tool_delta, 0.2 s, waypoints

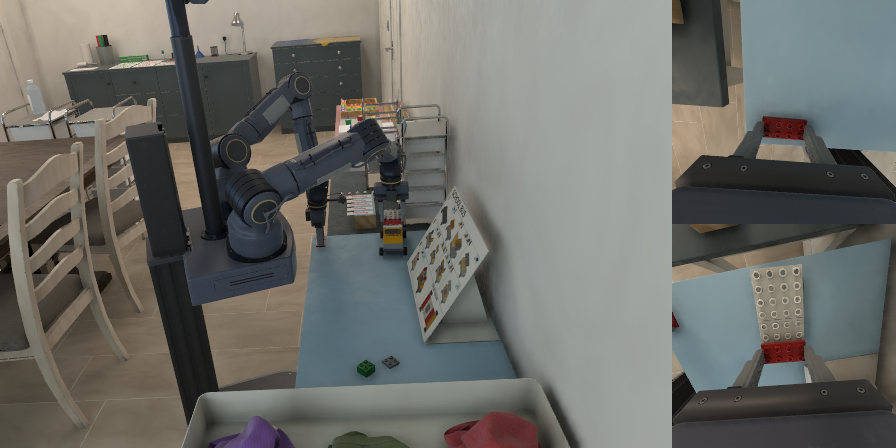R 137 759 1650, 1 100 0, 99 -1 -10, 57. L -115 864 1739, 0 100 0, -3 0 -100, 57. Base. Camera 883, -3 42 91, 100 7 0

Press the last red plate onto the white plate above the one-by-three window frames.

R500499509500500500489 L500500500500500500489 B500500500
